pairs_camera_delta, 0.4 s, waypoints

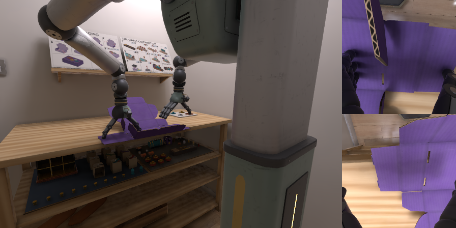R 36 17 979, -5 98 21, -80 9 -59, 126, tips 0 -101 126, 23 100 130, 0 102 129, -23 103 128. L -238 101 822, 0 98 18, -83 11 -55, 126, tips 0 90 136, 23 -84 141, 0 -84 140, -23 -84 140. Base. Camera 1059, 1 -98 -18

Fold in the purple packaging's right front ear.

R: position x=+78 y=-4 z=-20 rotation rx=-1.9 ry=+1.9 rz=-2.0 thumb thumb_x=+0 thumb_y=-1 thumb_z=-1 index index_x=+0 index_y=+1 index_z=-1 middle middle_x=+0 middle_y=+1 middle_z=-1 ring ring_x=+0 ring_y=-1 ring_z=-1 | L: position x=+1 y=+3 z=+0 rotation rx=-0.5 ry=-0.2 rz=+0.6 grip=-8 thumb thumb_x=+0 thumb_y=-27 thumb_z=+12 index index_x=+0 index_y=+11 index_z=+5 middle middle_x=+0 middle_y=+12 middle_z=+6 ring ring_x=+0 ring_y=+12 ring_z=+6 | base forward=+0 left=+0 turn_left=+0.0
